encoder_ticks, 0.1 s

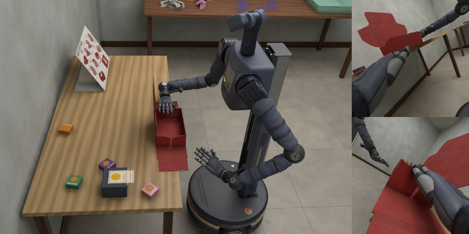R joints 3 26 -9 90 106 -81 -85, 398 -124 792, -3 68 -74, 7 74 67, 30, tips 55 104 73, 27 143 97, 4 154 102, -18 145 97, -41 122 85. L joints -44 30 1 100 131 -55 -112, 216 188 707, 23 -67 -71, -54 52 -67, 28, tips 55 -104 74, 27 -141 100, 5 -154 102, -18 -145 98, -40 -123 85. Torso joints 682. Base. Camera 607 1453 2069, -12 -77 -62, -99 12 4
2080,2346,1947,3073,3252,1129,1077,30,55,104,73,27,143,97,4,154,102,-18,145,97,-41,122,85,1544,2391,2061,3184,3539,1418,769,28,55,-104,74,27,-141,100,5,-154,102,-18,-145,98,-40,-123,85,682,0,0,2048

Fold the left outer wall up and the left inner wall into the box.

2080,2340,1939,3051,3235,1132,1055,37,57,97,82,27,144,96,4,153,103,-18,145,97,-42,120,88,1574,2335,2111,3082,3576,1352,648,29,55,-105,74,27,-144,96,5,-153,102,-17,-144,98,-40,-123,85,683,0,0,2048
